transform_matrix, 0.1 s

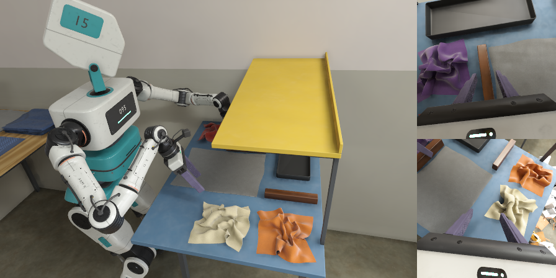R 459 -86 119, 43 20 -88, 42 -91 0, 80. L 567 317 37, 42 0 -91, 0 -100 0, 57. Base. Camera 793 -906 841, -27 81 -52, 96 27 -9
right matrix: 0.801 0.419 0.428 0.459 0.371 -0.908 0.195 -0.086 0.470 0.003 -0.882 0.119; gripper: 0.080
left matrix: 0.908 -0.003 0.419 0.567 -0.003 -1.000 -0.002 0.317 0.419 0.001 -0.908 0.037; gripper: 0.057
base: 0.000 0.000 0.000

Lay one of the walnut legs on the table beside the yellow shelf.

right matrix: 0.801 0.419 0.428 0.459 0.371 -0.908 0.196 -0.086 0.470 0.002 -0.882 0.119
left matrix: 0.907 -0.002 0.422 0.571 -0.002 -1.000 0.000 0.317 0.422 -0.001 -0.907 0.025
